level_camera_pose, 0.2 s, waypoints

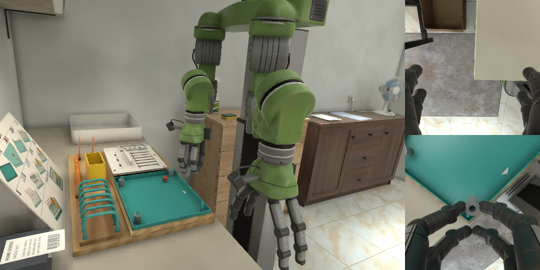R -11 335 762, 0 100 0, 34 0 94, 14, tips 19 -15 146, 18 15 147, -18 6 144, -18 -9 144. L 135 311 428, 0 100 0, -45 0 89, 126, tips 18 74 147, 18 -74 147, -18 -74 147, -18 74 147. Base. Camera 1274, 2 28 96, 100 -7 0
R497584441500600500534500594014t500500500i500500500m500500500r500500500 L534578357500600500455500589126t500500500i500500500m500500500r500500500 B500500500

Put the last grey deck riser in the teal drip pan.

R508585434500600500532500595000t500504499i499494498m500502501r500498501
